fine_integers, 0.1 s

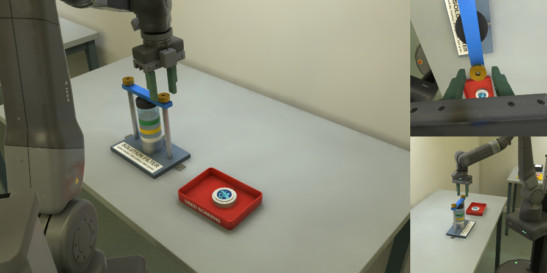R 466 -205 206, 0 0 -100, 55 -84 0, 44. Camera -444 -193 668, 83 -10 -55, -14 -99 -4
46619,-20458,20649,30085,8943,-7,4391

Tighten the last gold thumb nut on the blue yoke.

45981,-19631,24111,30080,8946,1,5991
